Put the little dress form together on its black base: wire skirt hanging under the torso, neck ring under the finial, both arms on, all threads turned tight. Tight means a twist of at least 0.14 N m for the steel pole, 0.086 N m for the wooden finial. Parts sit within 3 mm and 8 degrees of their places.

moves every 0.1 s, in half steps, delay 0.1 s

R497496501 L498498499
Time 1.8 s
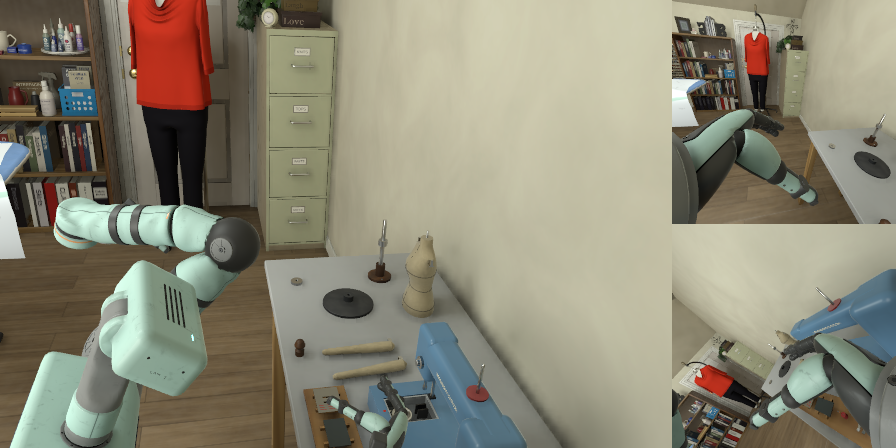C525 R517640407440491579578516561080t513490603i518589604m503590605e504690307 L416633508569565533538507408081t513510603i518411604m503411605e462606453

Le514514523
R498498499 Le518526562
Le518534581
Le510534579
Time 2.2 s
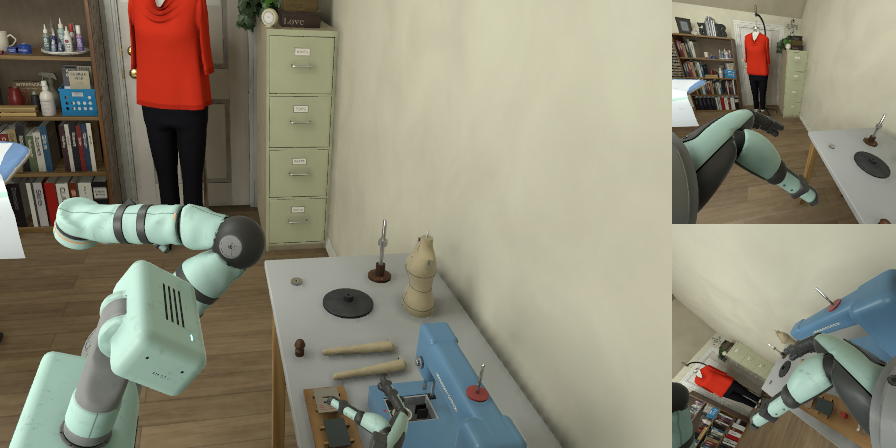C525 R517640407440491579578516561080t513490603i518589604m503590605e503690307 L416633508569565533538507408081t513510603i518411604m503411605e463608460

Le505532571
Le500528559
Le499526548
L511498499500504500500t500495501i500505501m500506500
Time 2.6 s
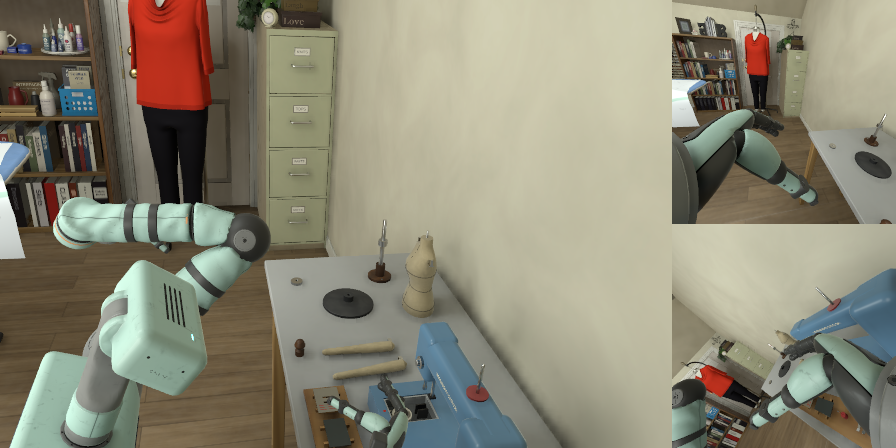C525 R517640407440491579578516561080t513490603i518589604m503590605e504690307 L416633508569565533538507408081t513510603i518411604m503410605e464614476

L535500501500510500500t500489501i500511501m500511500e532530485
L561500499499514502500t500489501i500512501m500512500
L582502499499518504500t500488500i500511500m500512500
L595502499499522504500t500489500i500510500m500511500
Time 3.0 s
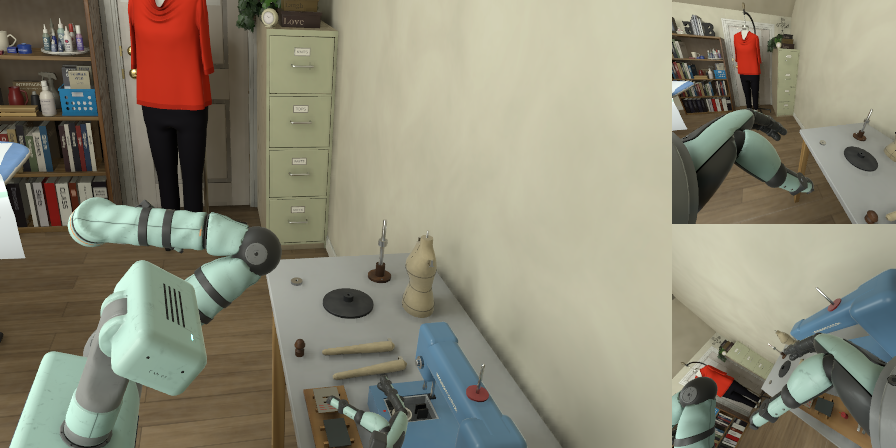C525 R517640407440491579578516561080t513490603i518589604m503590605e504690307 L426634508570566528531507405065t513500605i518423606m503422605e469620475

L601502499499524502500t500491500i500505500m500503500
L601500499499524502500t500499500i500500499m500501500
L601502499499524504500t500498500i500501500m500501500
L603502499499524504500t501486498i500510499m500507499
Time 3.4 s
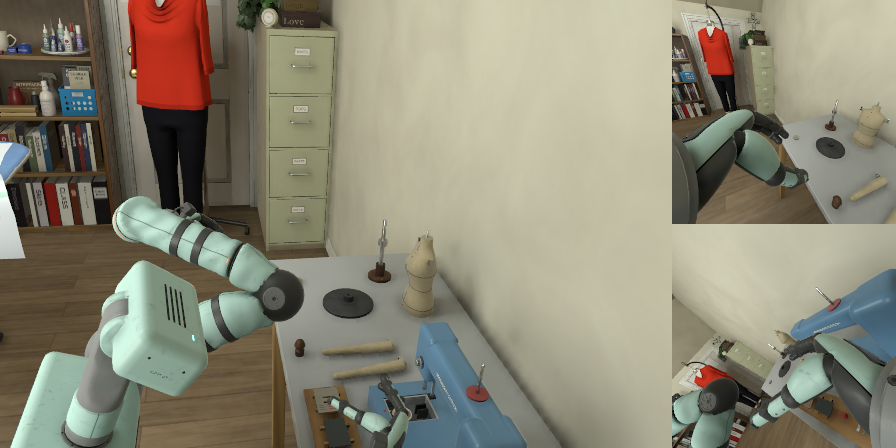C525 R517640407440491579578516561080t513490603i518589604m503590605e504690307 L449635508571568514513507401050t513491605i518429605m503428605e480632459

L603502499499524504500t500499500i500502500m500502500
L603502499499522502500m500501500e513556452
L605502500499522502500e514562471
L605502500499524502500e511558485
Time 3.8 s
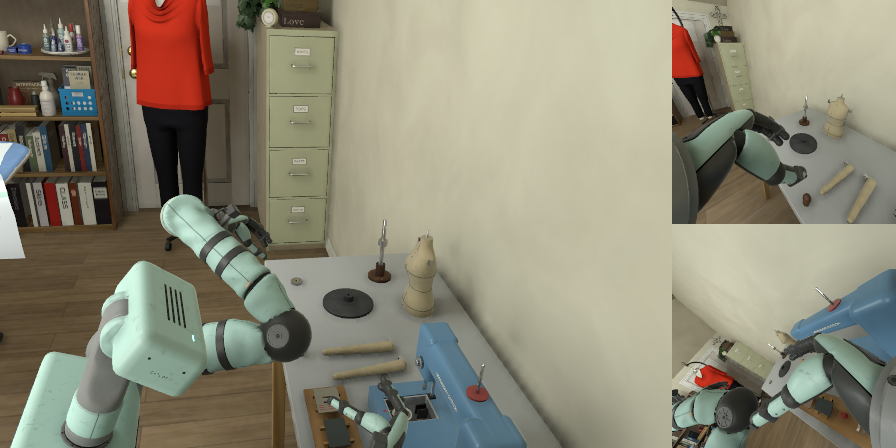C525 R517640407440491579578516561080t513490603i518589604m503590605e504690307 L473636507570571501496505400044t513488605i518432605m503432605e485644446

L605502500499524502500e507550490
L603500499499524502500e506544494
R496496501 L603500499499524502500e504534499
L604502502499524502500
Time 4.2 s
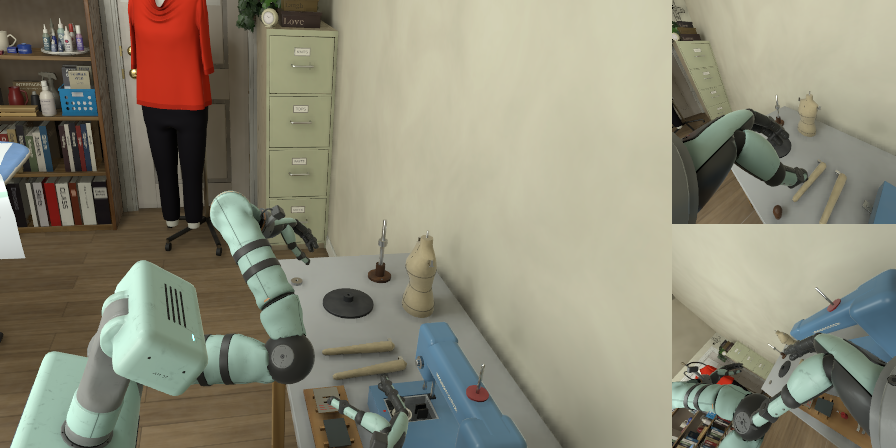C525 R517640407440491579578516561080t513490603i518589604m503590605e504690307 L499637507566574486476503403046t513490605i518431605m503432605e487655443

L607502501499524502500
L605500500499524502500
L603500499499522502500
L599500500499522502500
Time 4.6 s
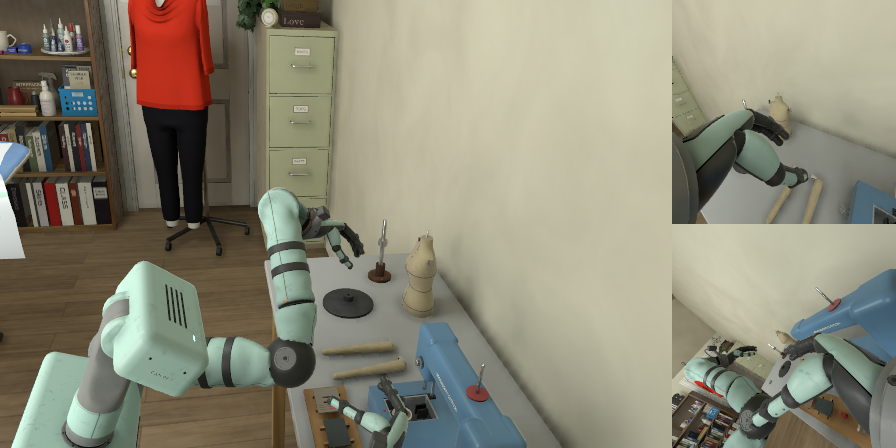C525 R517640407440491579578516561080t513490603i518589604m503590605e504690307 L522639506560576474459501409046t513490605i518431605m503432605e487657445

L590500502500520500500e503512537
L573500500500516500500
L554500501500512500500
L534496500501508498500
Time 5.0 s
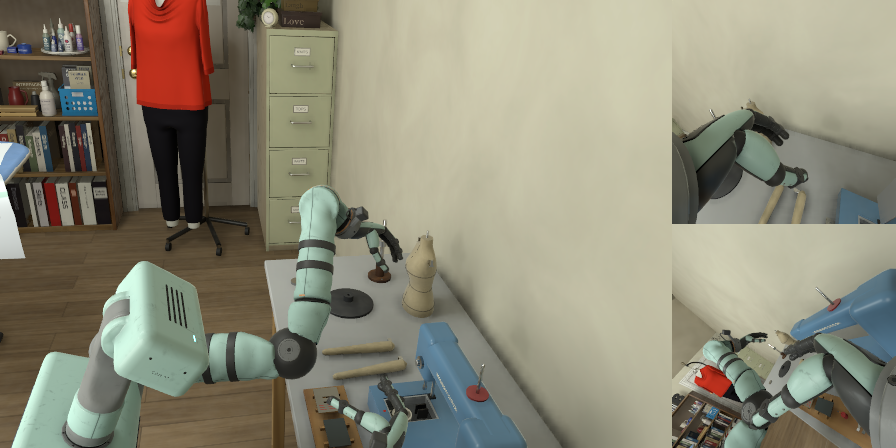C525 R517640407440491579578516561080t513490603i518589604m503590605e504690307 L538640506554577466448499414046t513490605i518431605m503432605e487657451

hold
hold
hold
hold
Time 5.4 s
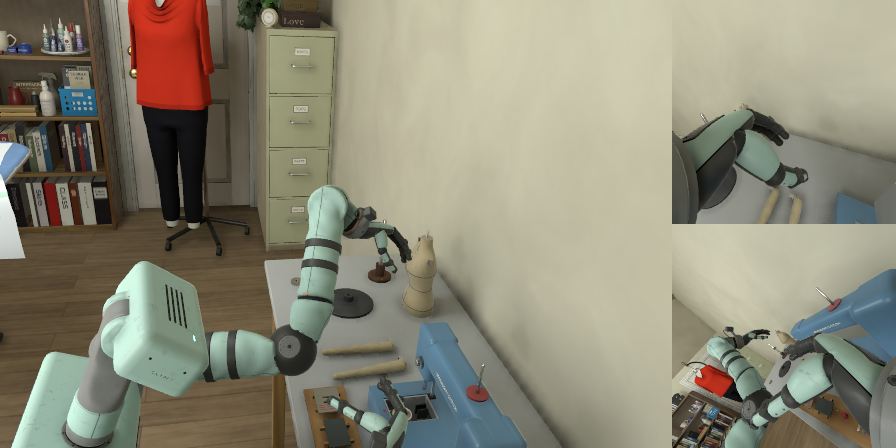C525 R517640407440491579578516561080t513490603i518589604m503590605e504690307 L541640506554577465446500416046t513490605i518431605m503432605e487657452

hold
L497496501
L496492501
L496492501
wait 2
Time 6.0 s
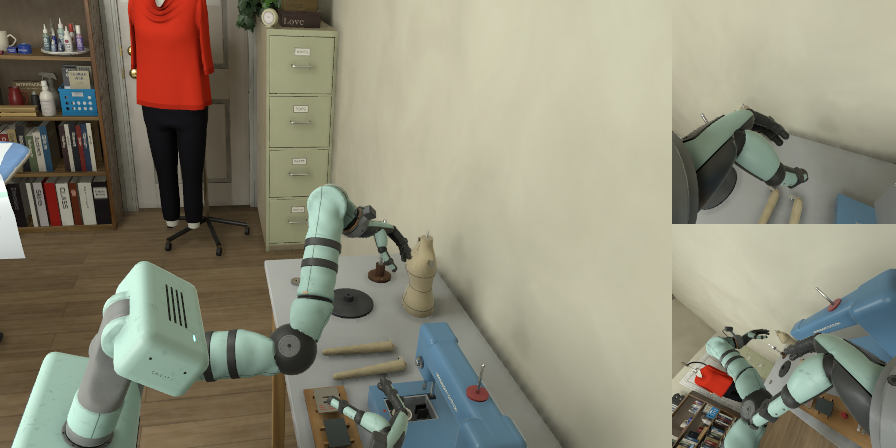C525 R517640407440491579578516561080t513490603i518589604m503590605e504690307 L541639506554577465446500416046t513490605i518431605m503432605e487657453

R496494501 L496492501
R494480500501500498500e494480498 L494480500501500498500e492482498
R492464499e487458494 L492462499e486460491
R490450497e483444495 L488446498501500498500e479446493
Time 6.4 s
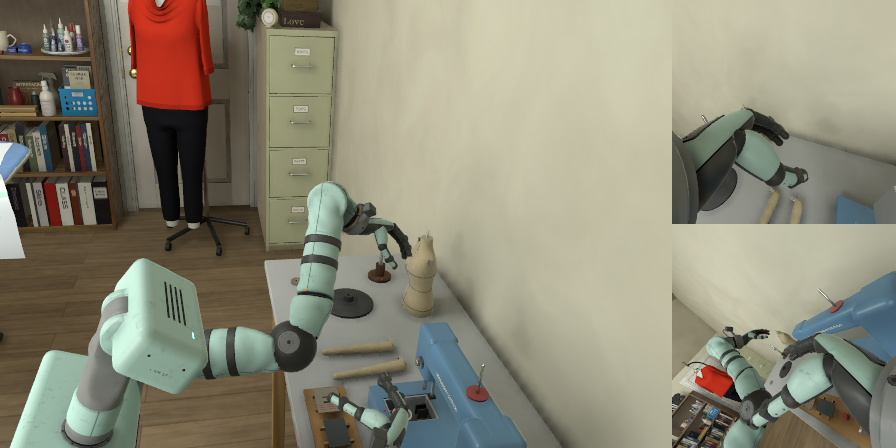C525 R517637407440491579578515561080t513490603i518589604m503590605e503688307 L541636506554576465446500416046t513490605i518431605m503432605e487654452

R492444498e484442499 L490442499e478442497
R496448501e484444503 L496448499e479446500
R499458502e484452503 L500460500e480456502
R501462503e484454503 L502462501e482460503
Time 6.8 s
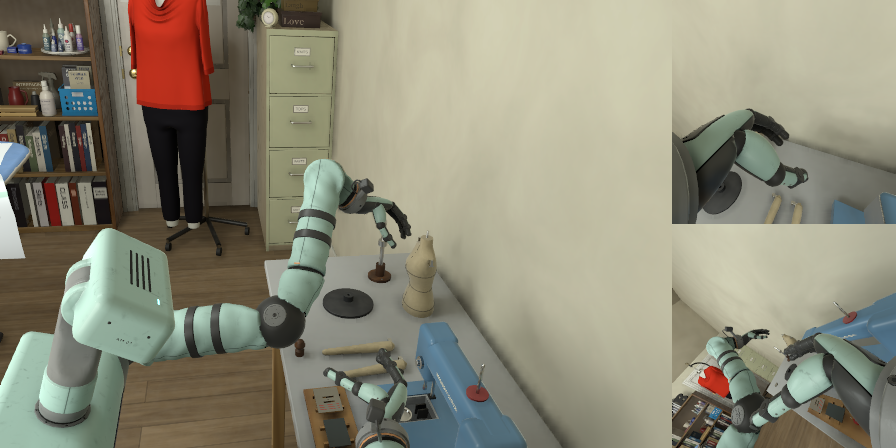C525 R515626407440491579578515561080t513490603i518589604m503590605e500675305 L539624506555576465446501416046t513490605i518431605m503432605e482641450

R500460500e484454503 L500460500e482460503
R497460501e484456503 L497462501e482460503
R497462501e484458505 L497464501e482462505
R497462501e484456505 L497462501e482460505
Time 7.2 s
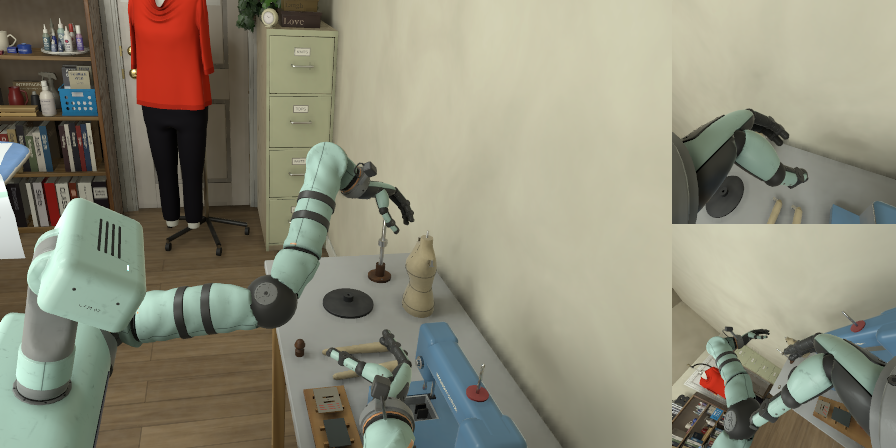C525 R515617407440491579578515561080t513490603i518589604m503590605e496664305 L539616506555576465446501416046t513490605i518431605m503432605e478630450

R500460500e486454506 L500460500e481456507
R502464501e486456506 L502464501e483458507
R502474501e484462505 L502476501e484466505
R502486501e488476505 L502490501499500502500e491482503
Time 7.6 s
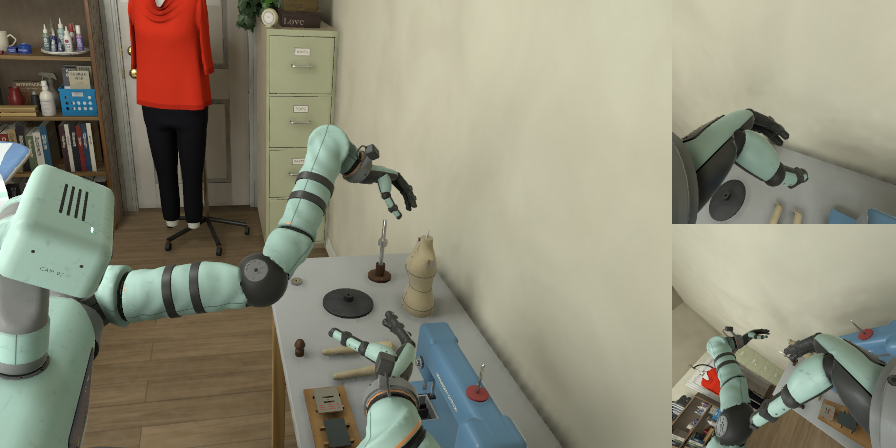C525 R516609407440491579578515561080t513490603i518589604m503590605e492652306 L540608506555576465446500416046t513490605i518431605m503432605e473619451

R501496503499500502500 L501498503e496496507
L499502502e501502504
hold
hold
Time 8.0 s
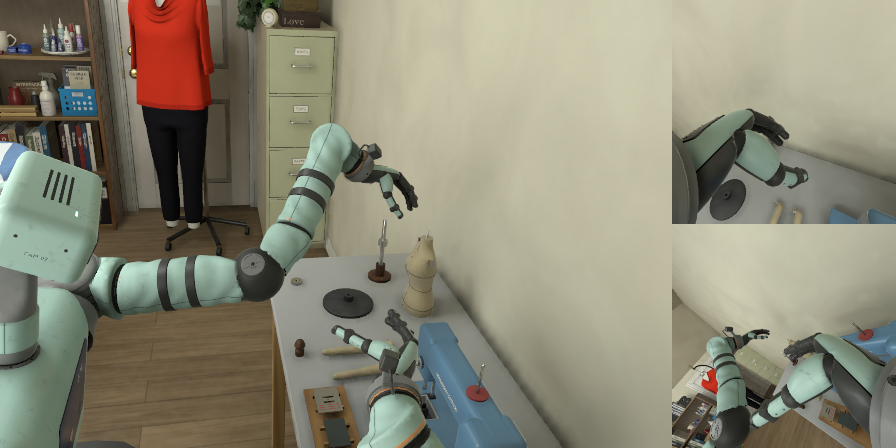C525 R517610407440490579578516561080t513490603i518589604m503590605e491651306 L541609506554577465446500416046t513490605i518431605m503432605e472618451

hold
B500502500
B502508500
B504517500
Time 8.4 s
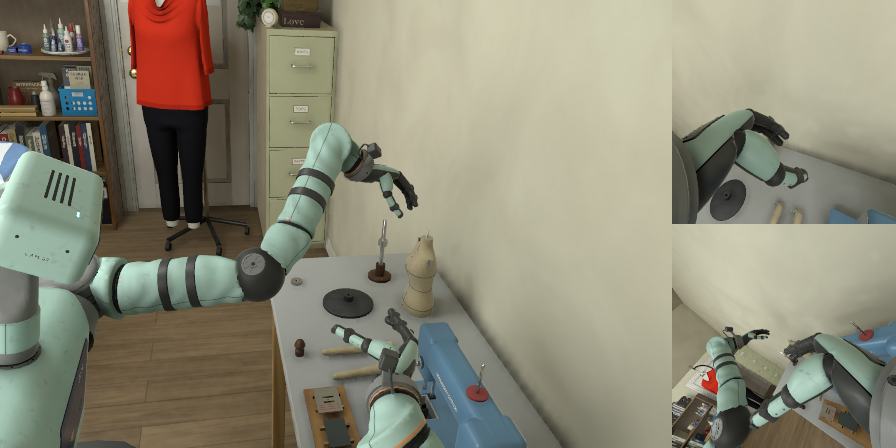C525 R517609407440490579578516561080t513490603i518589604m503590605e491651306 L540608506554577465446500416046t513490605i518431605m503432605e472618451

L499500510 B505527500
B506535499
B508543499
B510550500
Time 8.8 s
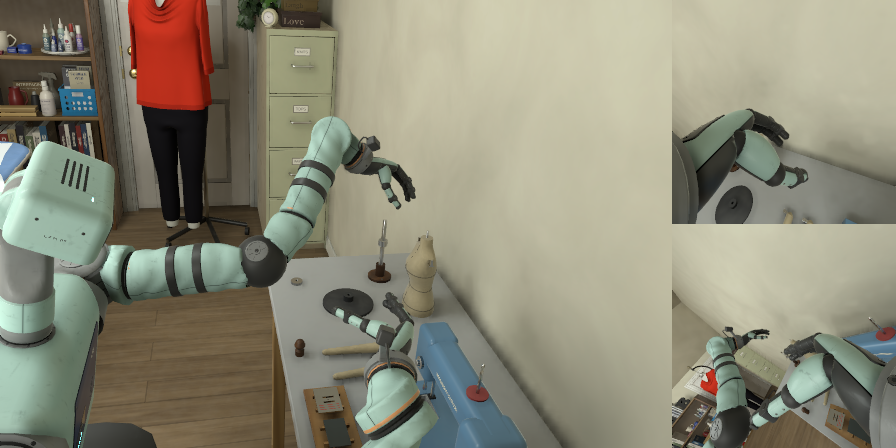C525 R516609421440490579578516561080t513490603i518589604m503590605e491651318 L540609520554577465446500416046t513490605i518431605m503432605e472618463

B511556500
B512560499
B513564499
B513566500
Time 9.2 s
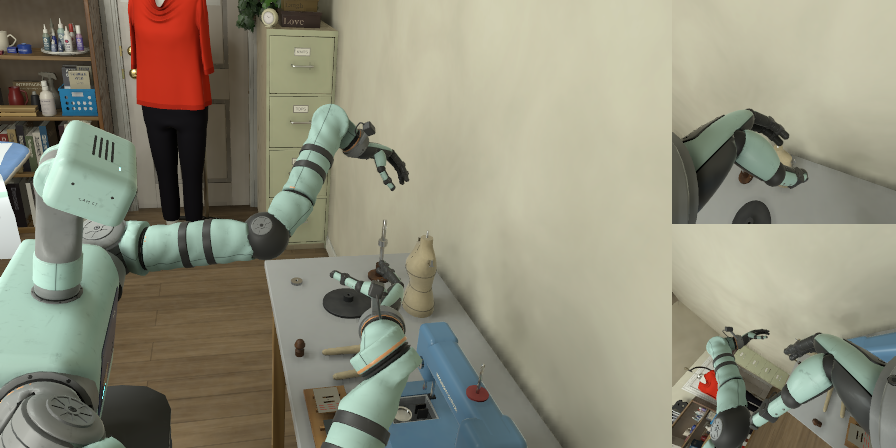C525 R516609446440490580578516561080t513490603i518589604m503590605e490651342 L540608545554577465446500416046t513490605i518431605m503432605e471618487

B513568500
B513567499
B513565499
B512563499
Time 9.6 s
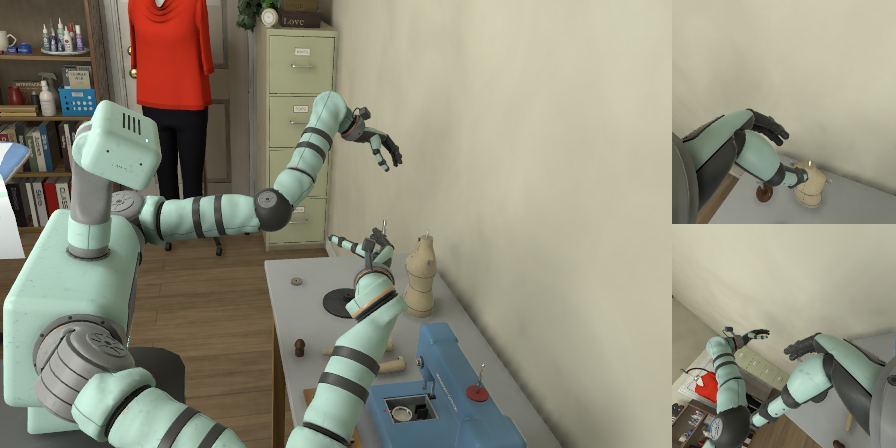C525 R514609480440491580578516560080t513490603i518589604m503590605e488651378 L539609579554577465446500416046t513490605i518431605m503432605e470618523

B511559499
B510553500
B509547500
B508540500
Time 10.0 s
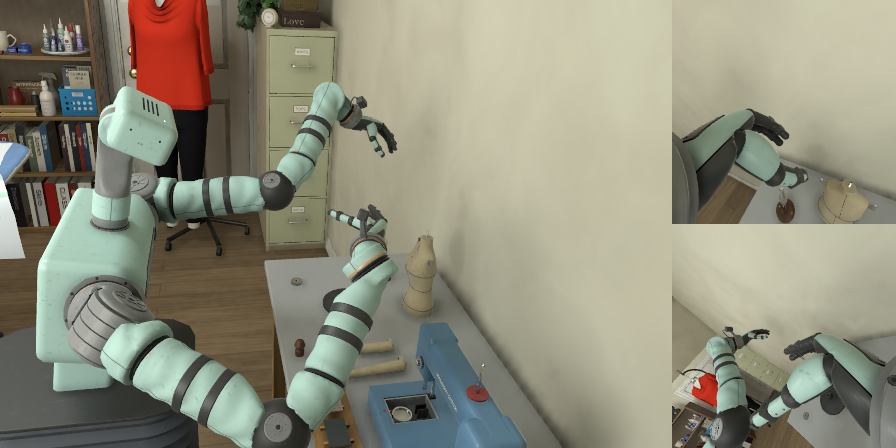C525 R514609502440491580578516560080t513490603i518589604m503590605e487651397 L538609601554577465446499416046t513490605i518431605m503432605e470618542

B507532500
B505523499
B503514499
hold
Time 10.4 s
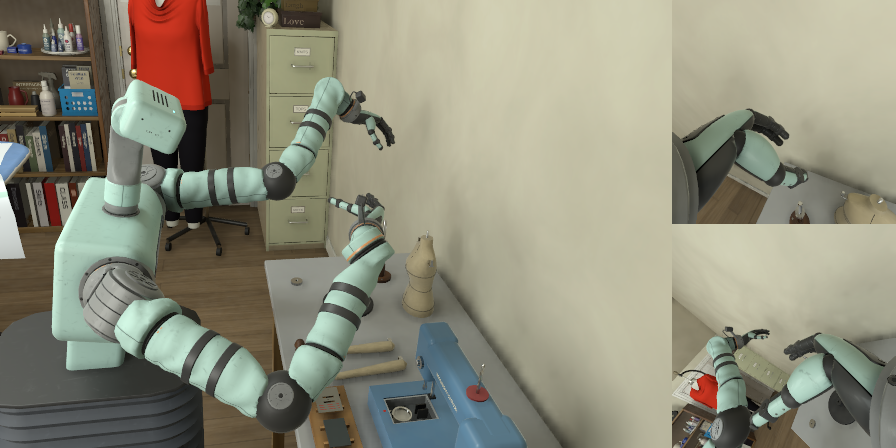C525 R513609515441491580578516560080t513490603i518589604m503590605e487651412 L538609614554577464445499416046t513490605i518431605m503432605e469618557

hold
hold
hold
hold
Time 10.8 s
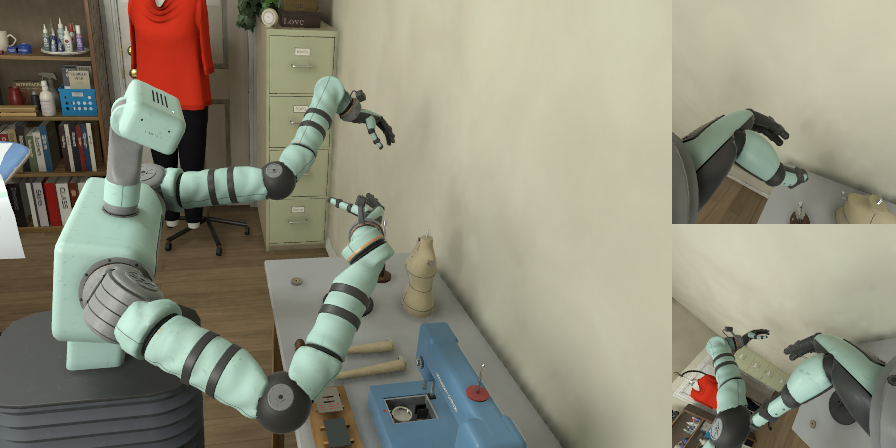C525 R513609514441490580578516560080t513490603i518589604m503590605e487651413 L538608613554577465445500416046t513490605i518431605m503432605e469618558

hold
hold
hold
hold
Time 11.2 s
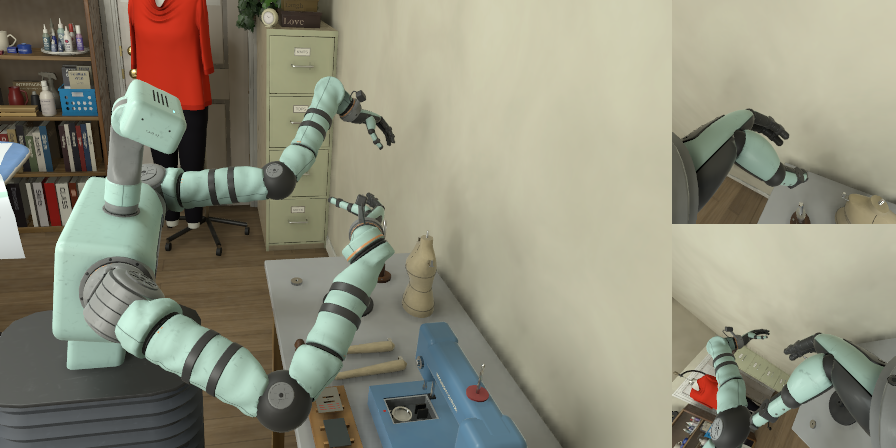C525 R513609515441490580578516560080t513490603i518589604m503590605e487651414 L538608613554577465445500416046t513490605i518431605m503432605e469618558

L497494501
L497486510500498494500
L493468521499494485500e500508521
L490448532495492475500e499512537
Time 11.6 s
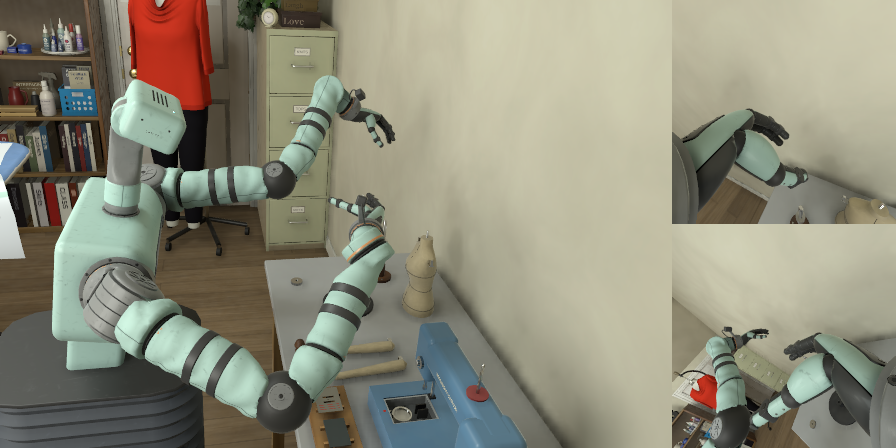C525 R514609514441490580578516560080t513490603i518589604m503590605e487651413 L538606614557575465446501416046t513490605i518431605m503432605e469617559

L485430541496492467500e497514549
L478412543496494459500e494516559
L471398539498498453500e490520570
L464388526499502451500e483524579
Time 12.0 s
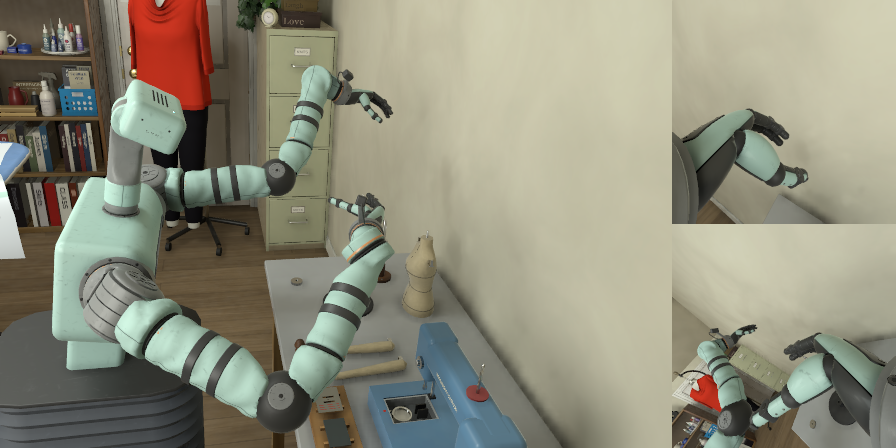C525 R513609514441490580578516560080t513490603i518589604m503590605e487651413 L535586624578554467453515413046t513490605i518431605m503432605e468620572

L459386504499510451500e477526585
L457392476501520456500e467528590
L463414444504526468500e459526596
L476448417505528485500e451522594
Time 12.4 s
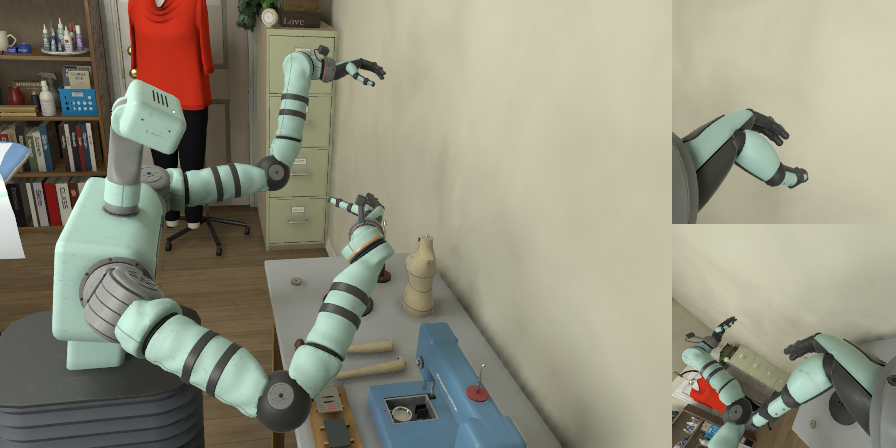C525 R513609515441490580578516560080t513490603i518589604m503590605e487651413 L527564619586530459451530418046t513490605i518431605m503432605e461625591

L498494409504522506500e448514582
L517536419503508522500e448506570
L530572438503496530500e451498560
L534600460504486535500e454496550
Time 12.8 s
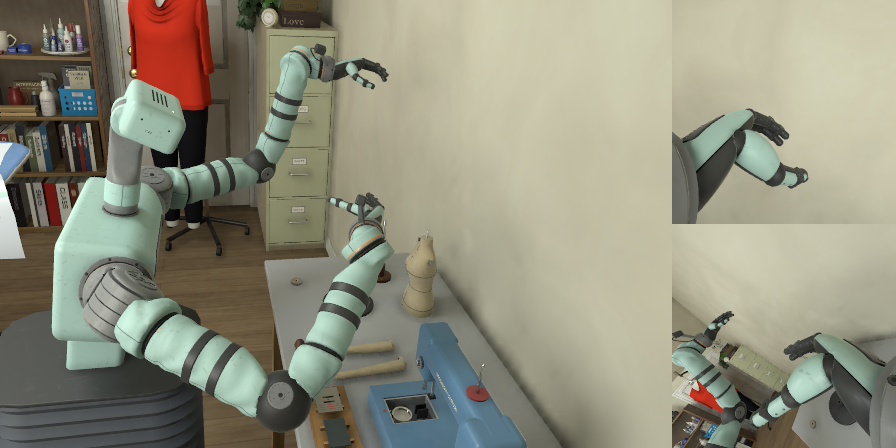C525 R513609515441490580578516560080t513490603i518589604m503590605e487651413 L529568603580539454443527423046t513490605i518431605m503432605e453626604

L533622483503480537500e454494546
L526636504499478537500e456494540
L514642521497476537500e460498533
L502638534498474533500e461496530
